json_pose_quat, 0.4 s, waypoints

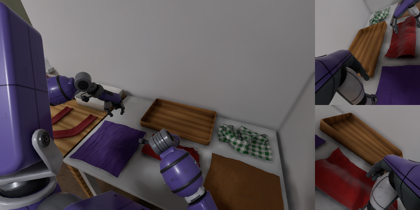R 510 -139 836, 1 0 -100, 100 0 1, 80, tips 15 -1 125, 21 94 126, 4 94 125, -12 95 122. L 555 161 932, 0 0 -100, -65 76 0, 21, tips 15 -21 124, 15 -72 125, 6 -44 74, -10 -40 66. Base. Camera 72 -302 1468, 71 34 -61, 41 -91 -3
{"right": {"position": [0.510, -0.139, 0.836], "rotation": [0.005, 0.706, 0.708, 0.005], "gripper": 0.080, "thumb": [0.015, -0.001, 0.125], "index": [0.021, 0.094, 0.126], "middle": [0.004, 0.094, 0.125], "ring": [-0.012, 0.095, 0.122]}, "left": {"position": [0.555, 0.161, 0.932], "rotation": [0.000, 0.344, -0.939, 0.000], "gripper": 0.021, "thumb": [0.015, -0.021, 0.124], "index": [0.015, -0.072, 0.125], "middle": [0.006, -0.044, 0.074], "ring": [-0.010, -0.040, 0.066]}, "base": [0.000, 0.000, 0.000]}

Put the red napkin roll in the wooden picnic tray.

{"right": {"position": [0.511, -0.139, 0.797], "rotation": [0.007, 0.706, 0.708, 0.008], "thumb": [0.015, -0.001, 0.124], "middle": [0.004, 0.093, 0.125], "ring": [-0.013, 0.095, 0.121]}, "left": {"index": [0.015, -0.071, 0.126]}}
